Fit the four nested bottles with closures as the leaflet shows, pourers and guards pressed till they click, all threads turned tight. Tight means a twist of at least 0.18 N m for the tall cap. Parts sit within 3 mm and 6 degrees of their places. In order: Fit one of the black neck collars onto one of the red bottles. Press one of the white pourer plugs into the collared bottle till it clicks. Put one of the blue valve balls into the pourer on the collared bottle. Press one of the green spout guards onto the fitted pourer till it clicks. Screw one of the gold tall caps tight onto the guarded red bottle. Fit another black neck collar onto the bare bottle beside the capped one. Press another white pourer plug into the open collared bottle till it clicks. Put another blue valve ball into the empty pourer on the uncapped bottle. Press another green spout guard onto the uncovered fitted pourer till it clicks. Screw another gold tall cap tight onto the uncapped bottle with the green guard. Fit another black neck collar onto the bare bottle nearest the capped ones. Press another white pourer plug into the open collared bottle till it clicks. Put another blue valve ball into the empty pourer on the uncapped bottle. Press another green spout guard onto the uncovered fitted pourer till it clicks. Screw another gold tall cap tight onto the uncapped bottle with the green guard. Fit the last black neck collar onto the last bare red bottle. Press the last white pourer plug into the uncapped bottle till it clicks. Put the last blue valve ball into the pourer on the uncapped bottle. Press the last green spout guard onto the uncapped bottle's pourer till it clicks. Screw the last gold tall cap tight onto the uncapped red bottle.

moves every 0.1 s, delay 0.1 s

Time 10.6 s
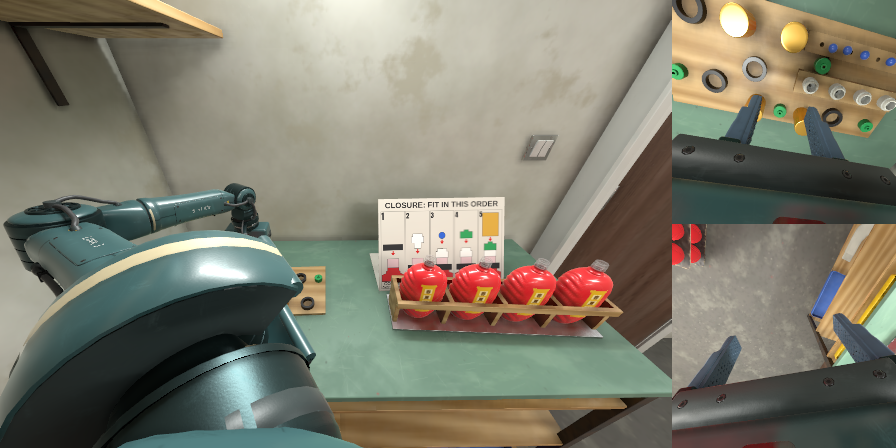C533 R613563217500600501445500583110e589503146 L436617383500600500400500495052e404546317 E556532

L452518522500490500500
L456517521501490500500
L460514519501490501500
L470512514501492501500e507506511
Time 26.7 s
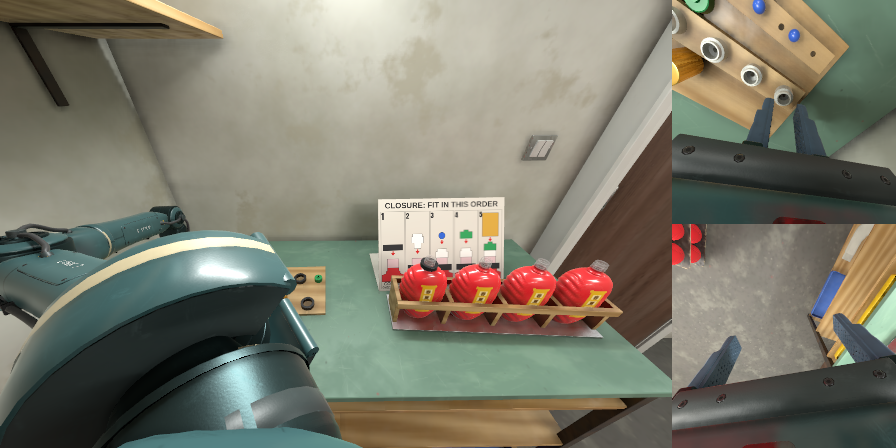C533 R613563217500600501445500583110e589502146 L390630377500600500409500458025e400552306 E556532

L501515501
L501513501
L500509500
L500506500
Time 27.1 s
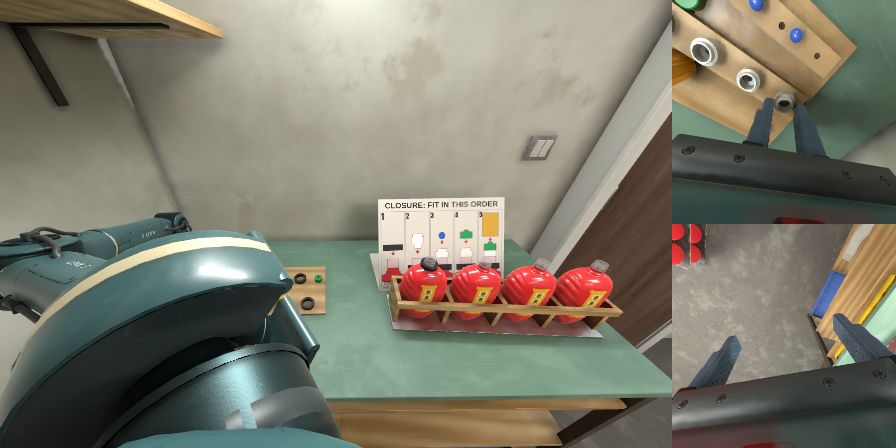C533 R613563217500600501445500583110e589502146 L390636377500600500409500458025e400554308 E556532

L500504500
hold
L500501500
L500500500500500500488
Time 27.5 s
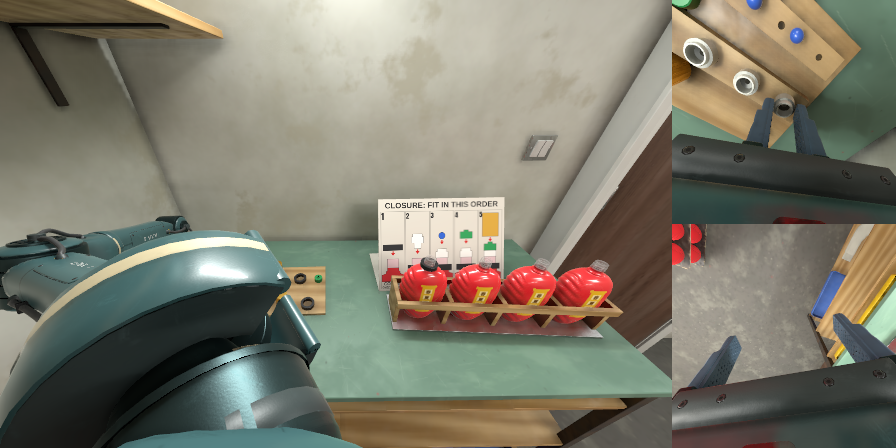C533 R613563217500600501445500583110e589502146 L390637377500600500409500458025e401554308 E556532

hold
hold
hold
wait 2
L500480500
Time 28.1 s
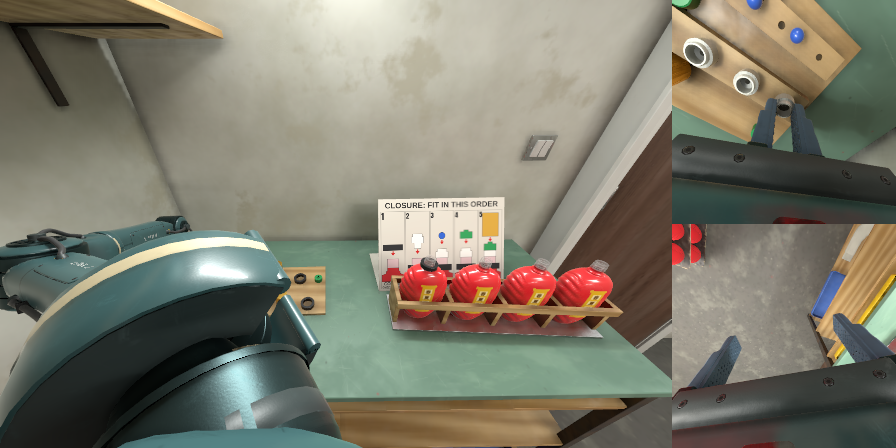C533 R613563217500600501445500583110e589502146 L390637377500600500409500458019e401554308 E556532

L502461499e494484490
L516457497
L531466496
L542473496
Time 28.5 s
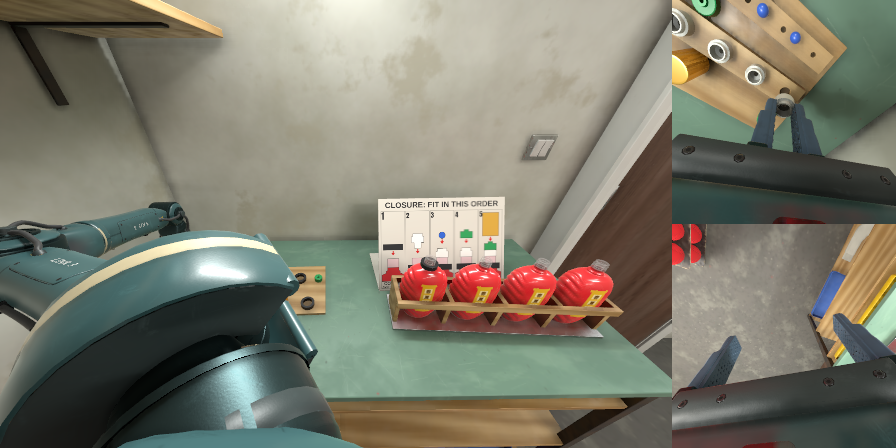C533 R613563217500600501445500583110e589502146 L394622377500600501409500458019e398547304 E556532

L547477495e498489495
L550481494e499494498
L551484494e500496502
L553486495e501497507
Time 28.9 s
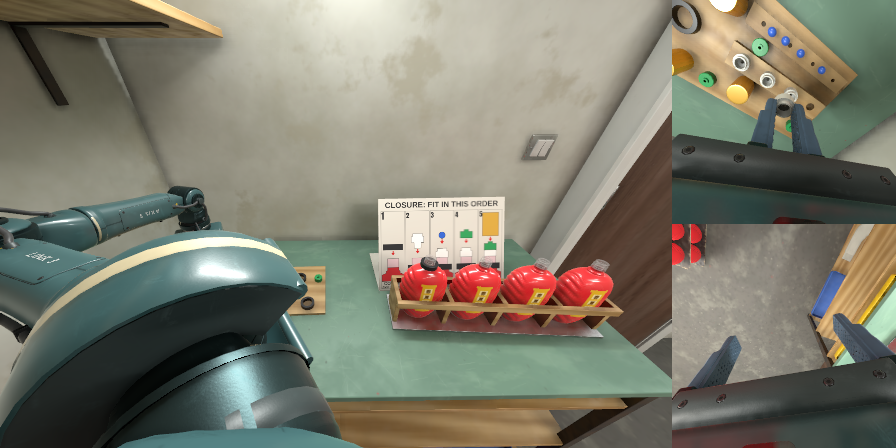C533 R613563217500600501445500583110e589502146 L414613374500600501409500458019e398543303 E556532

L553487494
L553487494
L553487494
L553488494e508499520
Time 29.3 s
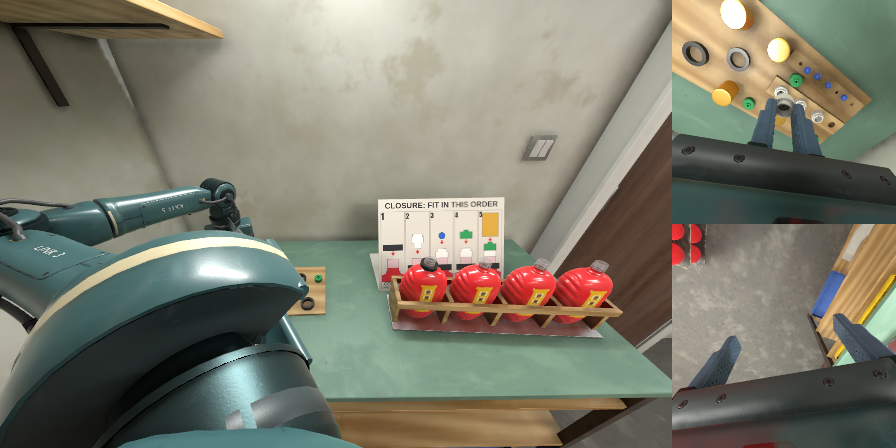C533 R613563217500600500445500583110e589502146 L437608372500600501409500458019e400541308 E556532

L552489494e510503523
L552488494e513504527
L553488494
L553488495
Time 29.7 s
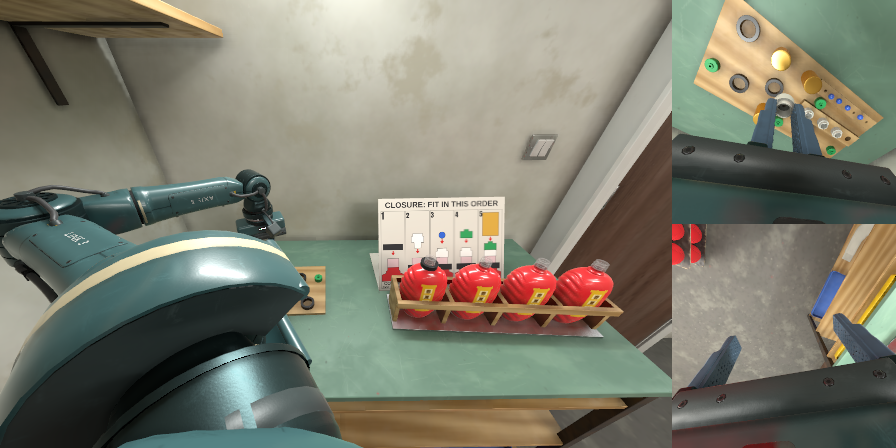C533 R613563217500600501445500583110e589502146 L459603369500600501409500458019e405542319 E556532

L553488494
L552488494
L552488494
L553488494
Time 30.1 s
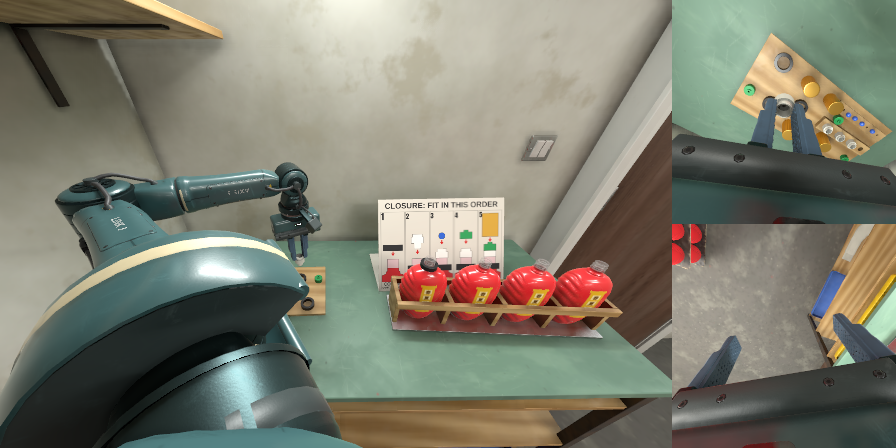C533 R613563217500600500445500583110e589502146 L478598367500600501409500458019e413542330 E556532

L552488494
L552487494
L552487494
L553487494
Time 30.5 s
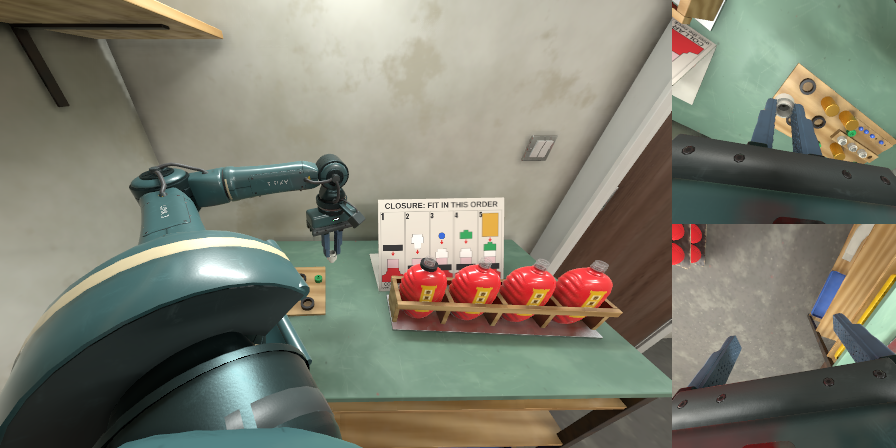C533 R613563217500600500445500583110e589502146 L500593365500600500409500458019e428543344 E556532

L553487494
L552487494
L552487494
Re499500500 L552487494e551493511
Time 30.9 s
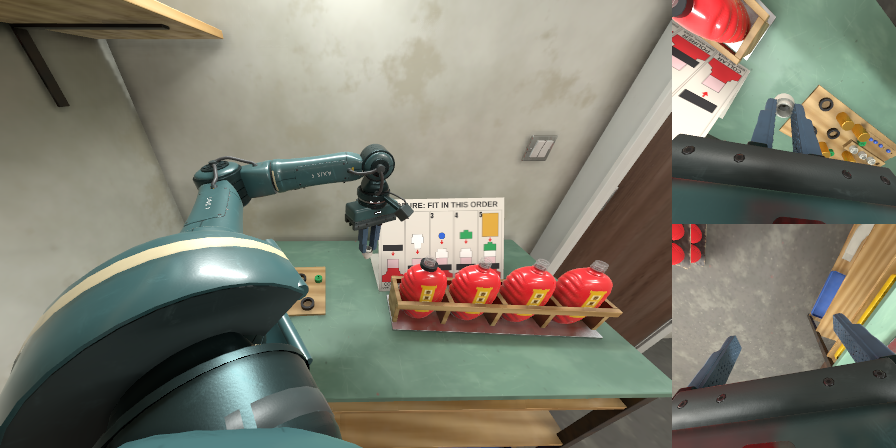C533 R613563217500600500445500583110e589502146 L525587362500600500409500458019e454543355 E556532

L552486494
L552486495
L550487495
L543489495
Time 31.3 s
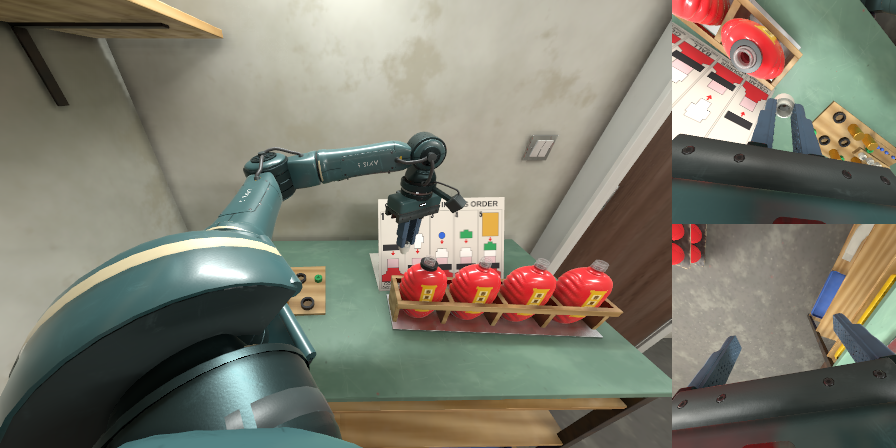C533 R613563217500600501445500583110e589502146 L547581359500600500409500458019e476539357 E556532

L533491496
L518499498
L506506500
L500507500
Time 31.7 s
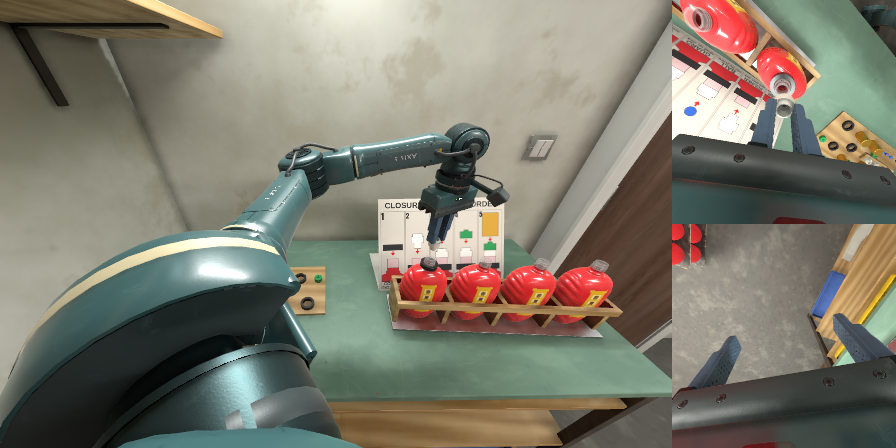C533 R613563217500600501445500583110e589502146 L559578358500600500409500458019e485538356 E556532

hold
hold
L500500500
hold
L500502501
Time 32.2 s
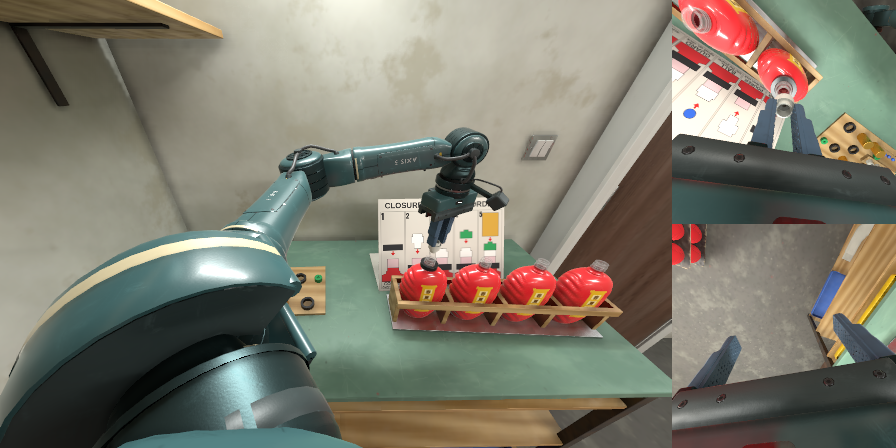C533 R613563217500600501445500583110e589502146 L559580358500600500409501458019e485539356 E556532

L500505500
L500506500
L500506500
L500505500
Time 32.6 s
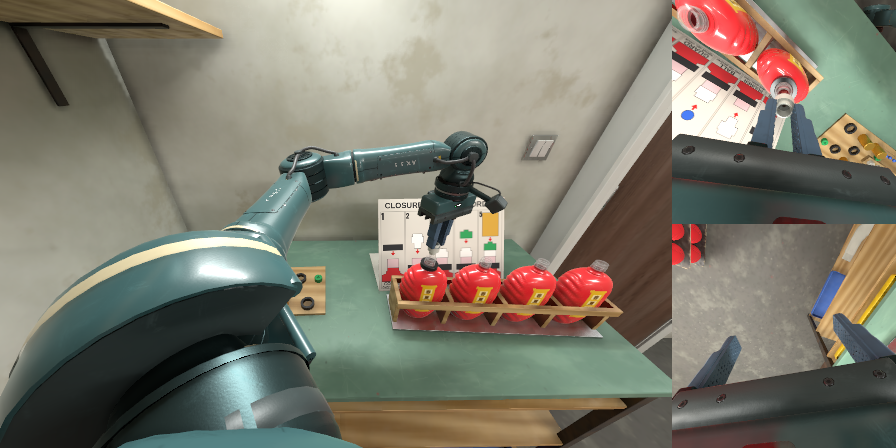C533 R613563217500600501445500583110e589502146 L559582358500600500409500458019e485540357 E556532

L500505500
L500505500
L500506500
L500506500
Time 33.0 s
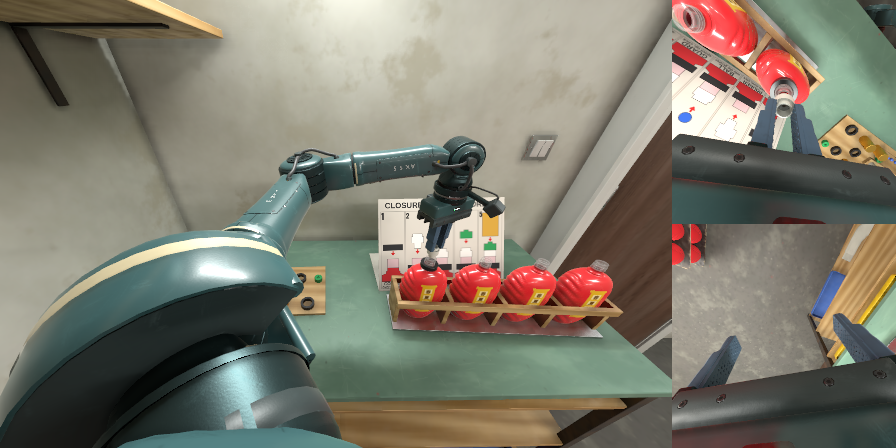C533 R613563217500600501445500583110e589502146 L559584358500600500409500458019e484540357 E556532

L500506500
L500505500
L500505500
L500505500
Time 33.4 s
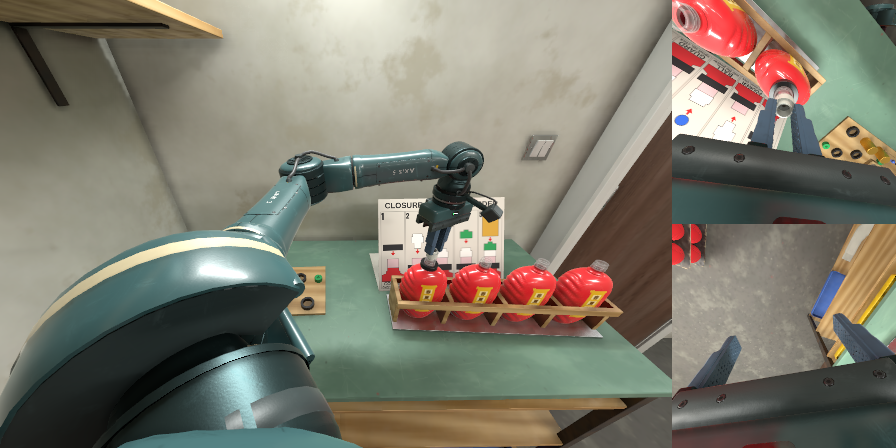C533 R613563217500600501445500583110e589502146 L559586358500600500409501458019e484541357 E556532

L500505500
L500503500
L500500500
hold
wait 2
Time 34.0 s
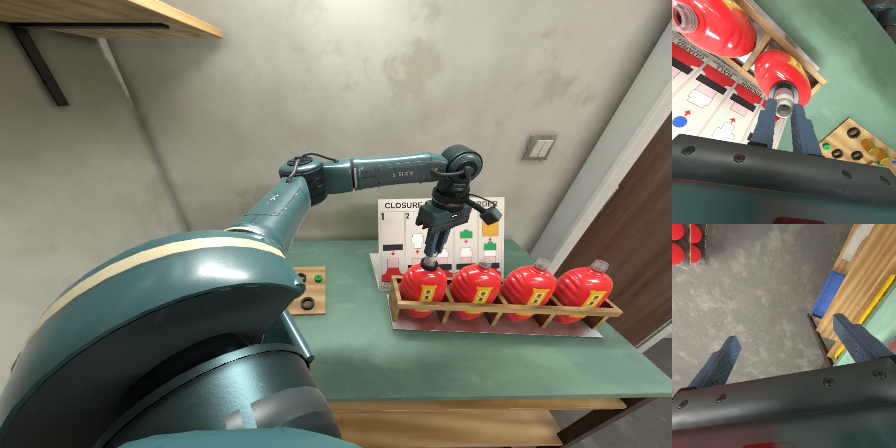C533 R613563217500600501445500583110e589502146 L559587358500600500409501458019e484542357 E556532

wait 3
L500502500
L500505500
L500508500
L500511500
L500514501
L500517501
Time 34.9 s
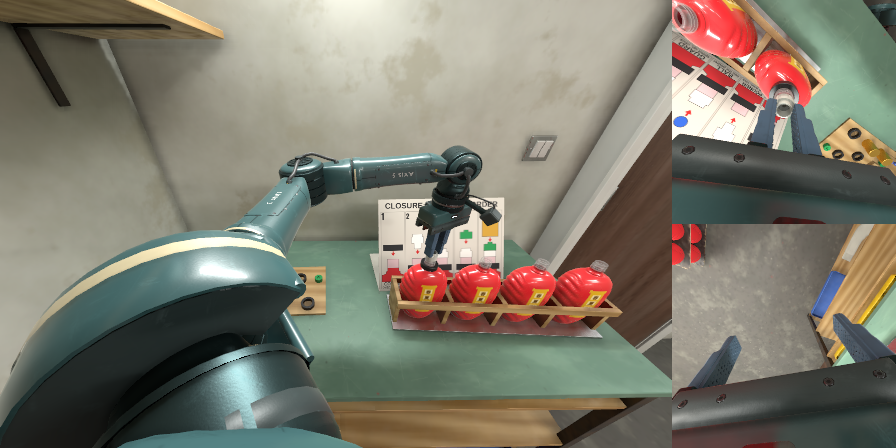C533 R614563217500600501445500583110e589502146 L559588358501600501409501458019e484542357 E556532

L499517500
L499518500
L500519501
L499520501
hold
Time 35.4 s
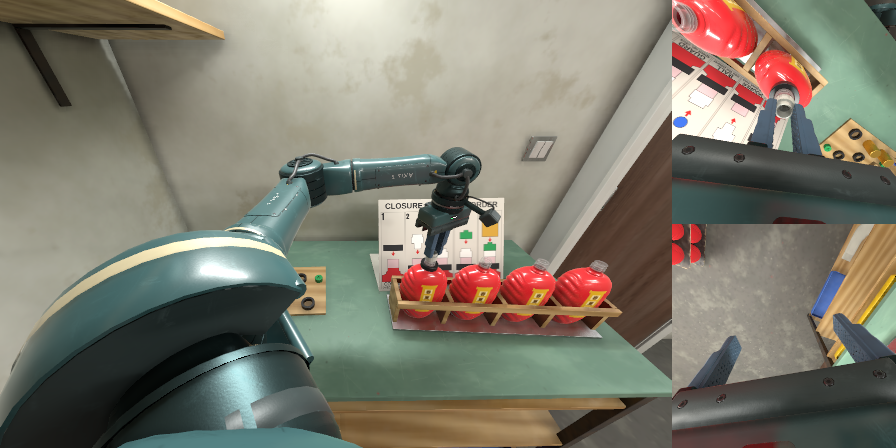C533 R614563218501600501445500583110e590502146 L560588359502600501409502458019e485542357 E556532

hold
L499512501
L499504501499500501510
L500503500499500501506
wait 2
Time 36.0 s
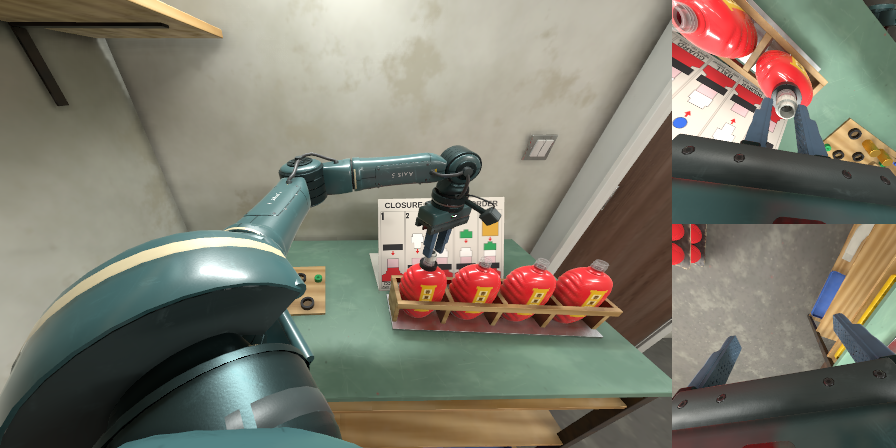C533 R613563217500600500445500583110e589502146 L559588358501600500409501458025e484542357 E556532

L499501500
L499494500
L496487500
L480483501
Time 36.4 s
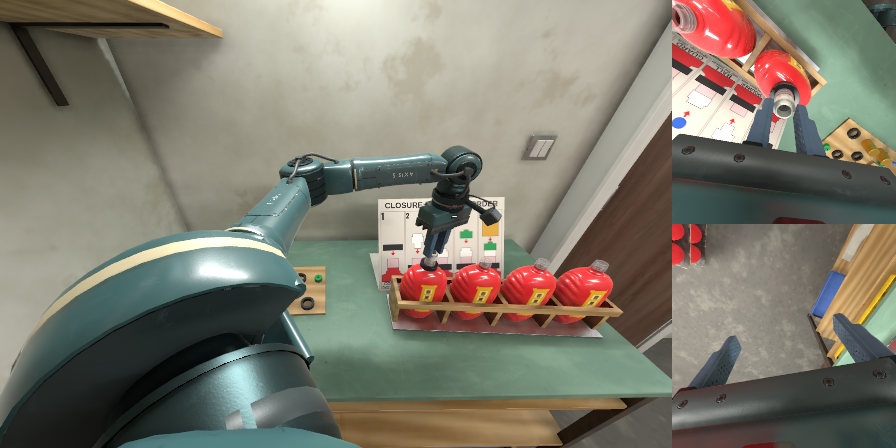C533 R613563217500600501445500583110e589502146 L559587358500600500409500458025e484542357 E556532

L462485501
L450494502
L445503501
L445510501
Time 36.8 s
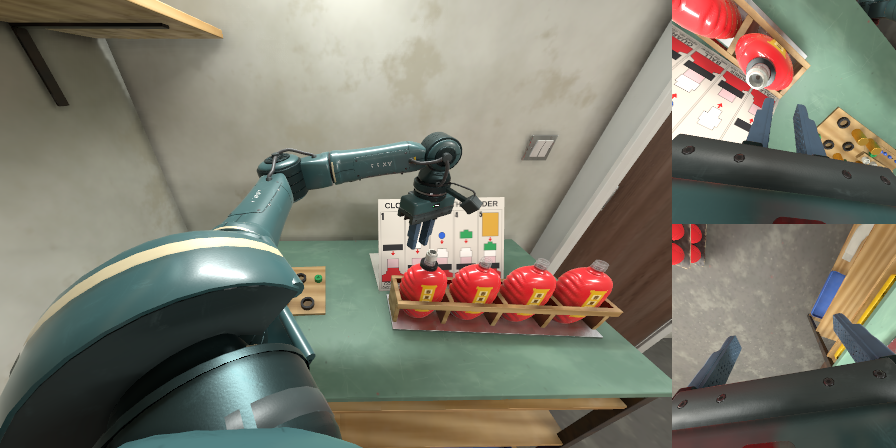C533 R613563217500600501445500583110e589502146 L543582358501600500409501458025e466541357 E556532

L445513501
L446515501
L446517501
L446518501
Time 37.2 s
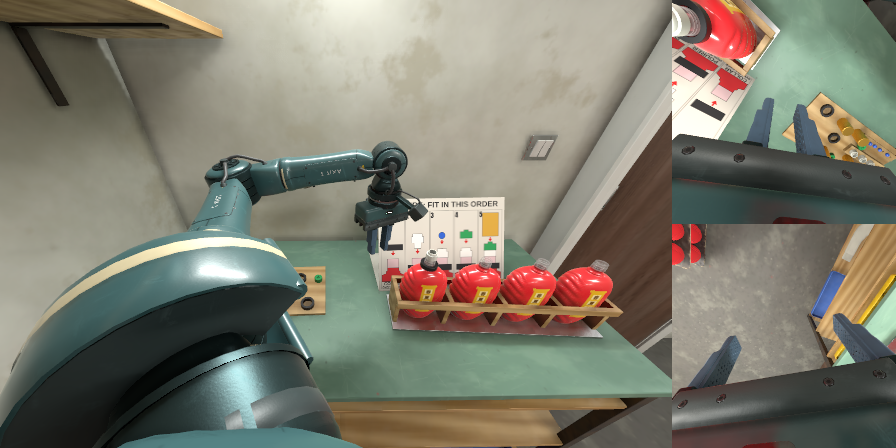C533 R613563217500600501445500583110e589502146 L520588359501600500409501458025e442543352 E556532

L446518501
L447518500
L447519500e455497467
L447519501e459498464
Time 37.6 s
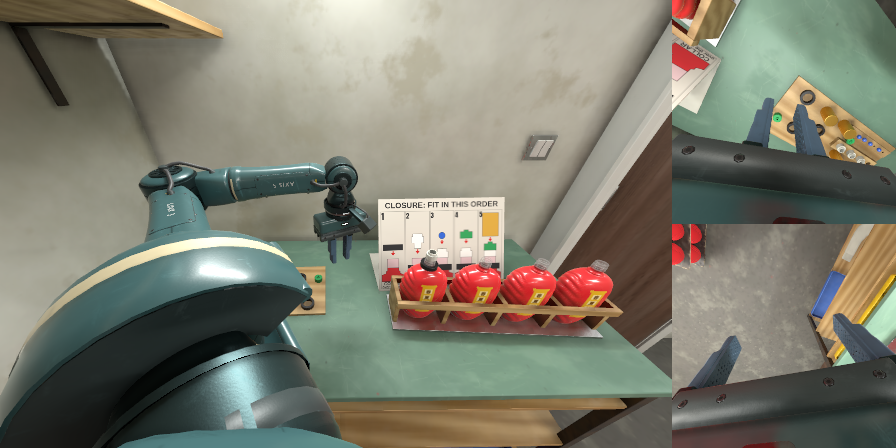C533 R613563217500600501445500583110e589502146 L497595359501600500409501458025e421542339 E556532

L447519502e463498462
L447519501e466497460
L447519501
L447519501
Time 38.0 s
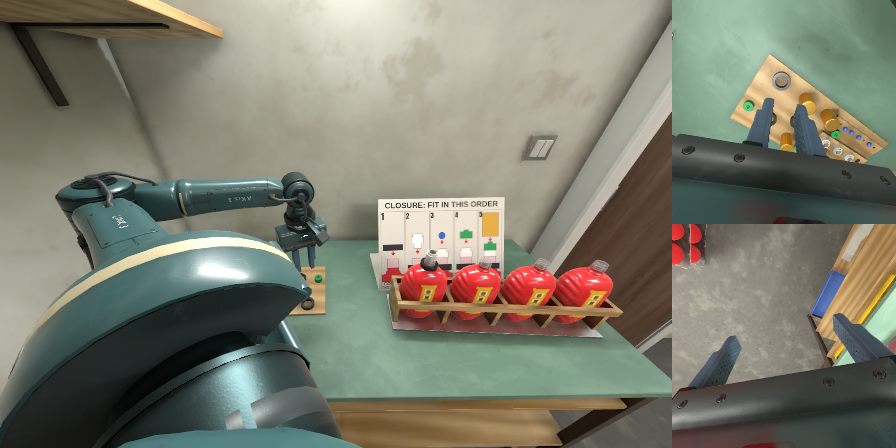C533 R613563217500600501445500583110e589502146 L474604360501600500409501458025e407540322 E556532

L447519501
L447518501e482496463
L447518501e485499465
L447519501e489499470
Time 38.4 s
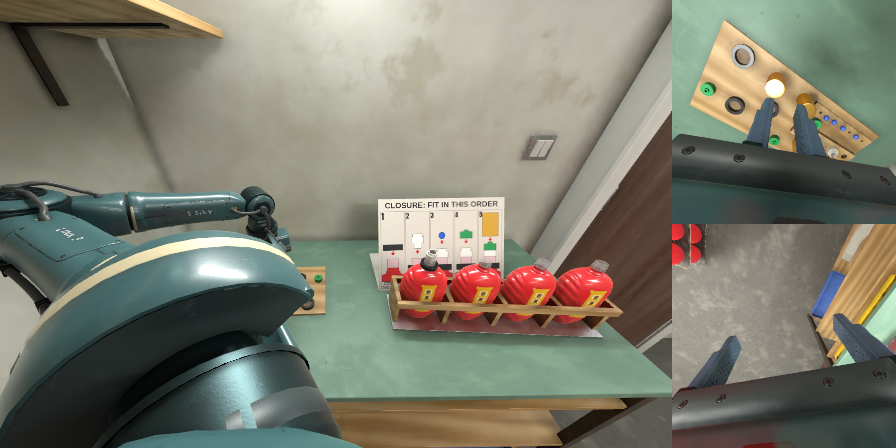C533 R613563217500600501445500583110e589502146 L452611360501600500409501458025e399539307 E556532

L447519501e492498475
L447519501e494500478
L447519501e495503481
L447518501e496505484
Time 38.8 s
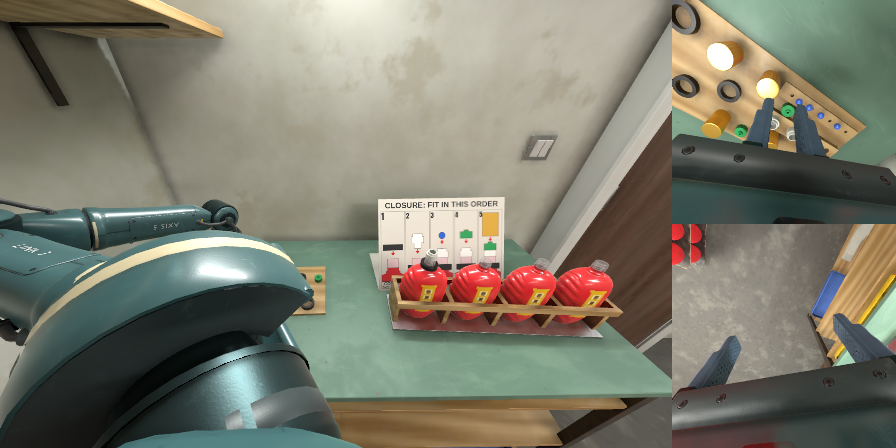C533 R613563217500600501445500583110e589502146 L432618360501600500409501458025e397538299 E556532

L447518502e497505487
L451517501
L456515501e500499500
L465512501e501494504
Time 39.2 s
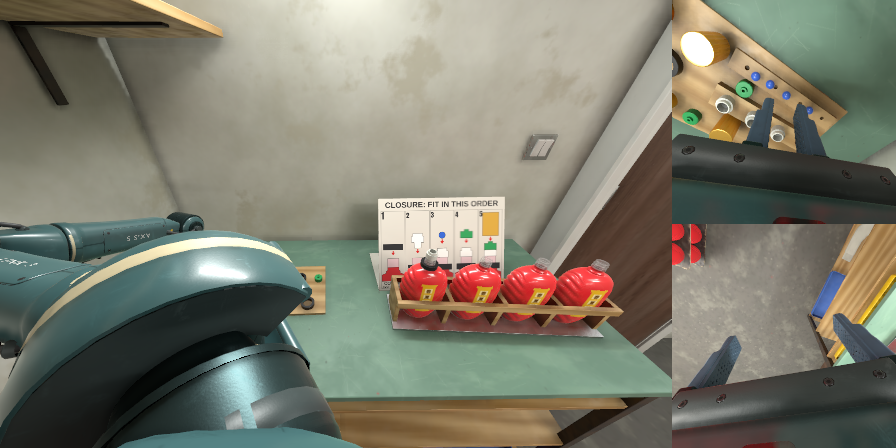C533 R613562217500600501445500583110e589502146 L408627361501600500409501458025e396540294 E556532

L475508500e500500501
L488504500e500502500
L496501500
hold
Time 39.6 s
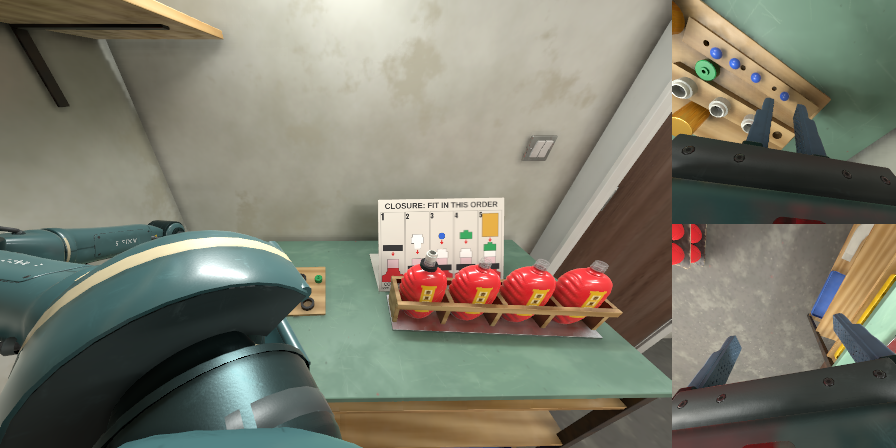C533 R614563217500600501445500583110e589502146 L399631361501600500409501458025e396541294 E556532

hold
L500510501
L500519501
L500522501
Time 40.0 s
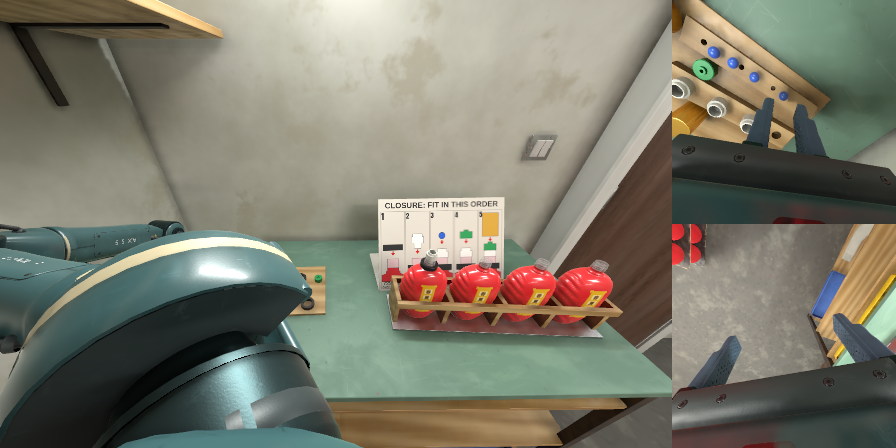C533 R613563217500600501445500583110e589502146 L399633361500600500409500458025e396542296 E556532

L500519500
L500514500
L500509500
L499505500
